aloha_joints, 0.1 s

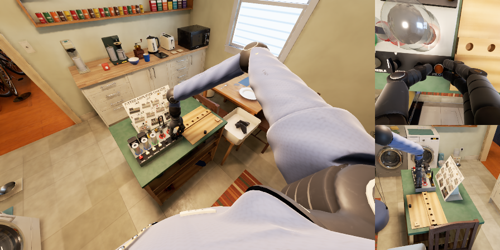R joints 92 27 -122 99 -58 -4 -134, 746 -115 926, 1 0 -100, 41 -91 0, 24, tips 0 -24 177, 15 22 178, -15 23 177. Torso joints 909. Base. Head -17 49. Camera 149 -13 1725, 62 -20 -76, -29 -96 1
[1.602, 0.466, -2.130, 1.721, -1.017, -0.067, -2.332, 0.16, 0.000, -0.024, 0.177, 0.015, 0.022, 0.178, -0.015, 0.023, 0.177, 0.909, 0.000, 0.000, 0.000, -0.294, 0.847]

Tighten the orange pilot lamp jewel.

[1.641, 0.446, -2.194, 1.730, -0.964, -0.042, -2.753, 0.17, 0.000, -0.025, 0.177, 0.015, 0.024, 0.178, -0.015, 0.024, 0.178, 0.909, 0.000, 0.000, 0.000, -0.294, 0.847]
